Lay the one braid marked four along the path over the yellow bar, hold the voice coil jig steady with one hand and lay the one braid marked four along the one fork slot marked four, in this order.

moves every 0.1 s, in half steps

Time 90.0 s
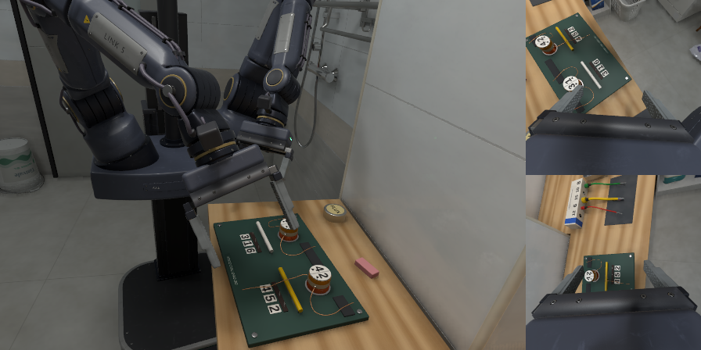C527 R503575342546579459412532464110e415496402 L499586407475579444409500541110e523480490

hold
hold
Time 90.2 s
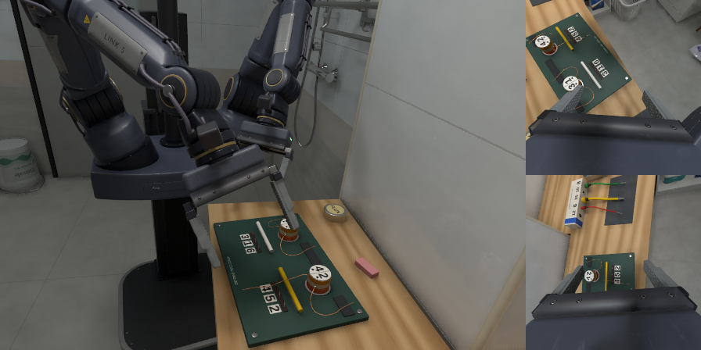C527 R503575342545579459412532464110e415496402 L499586407475579444409500541110e523480490

hold
hold
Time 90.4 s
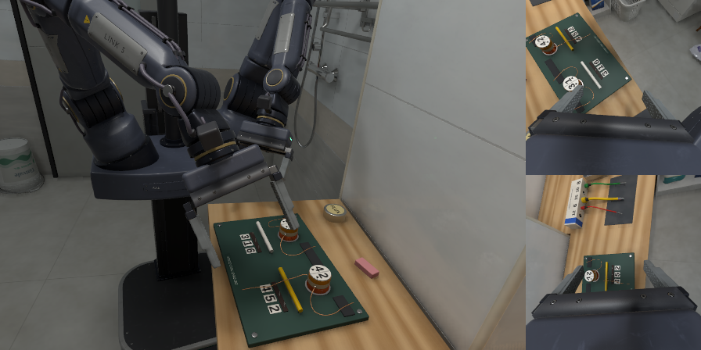C527 R503575342545579459412532464110e415496402 L499586407475579444409500541110e523480490

done
